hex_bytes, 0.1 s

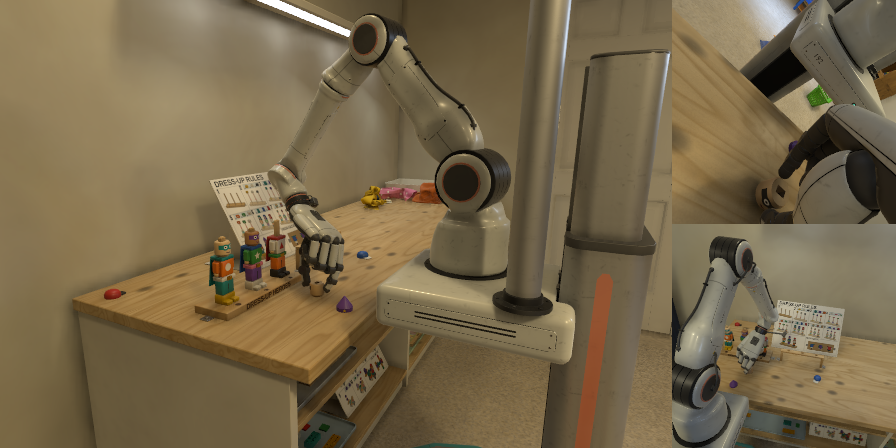R -49 378 1042, -15 97 -21, 81 0 -59, 25, tips 21 34 176, 21 100 178, 9 61 105, -14 57 94, -30 55 85. Base. Camera 415, 0 21 98, 100 0 0

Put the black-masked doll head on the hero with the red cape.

81080482B800800800DBF80180C8008017ED801800800800800800800800800800800800800
